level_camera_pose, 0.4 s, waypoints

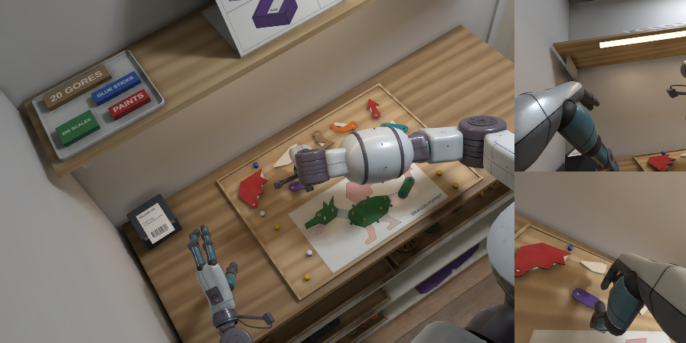R -65 1349 863, 6 100 2, -20 -1 98, 17, tips 24 32 133, 26 83 135, 9 55 93. L -298 1231 583, -9 40 91, 42 85 -33, 119, tips 22 14 152, 30 -130 154, 6 -130 154. Base. Camera 1402, -13 83 55, 99 16 0
R484837466506600502480499598017t500500500i500500500m500500500 L425808396491540591542585467119t500500500i500500500m500500500 B500500500

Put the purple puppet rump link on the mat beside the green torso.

R482838465506600502481499598016t500501500i500501500 L426808396
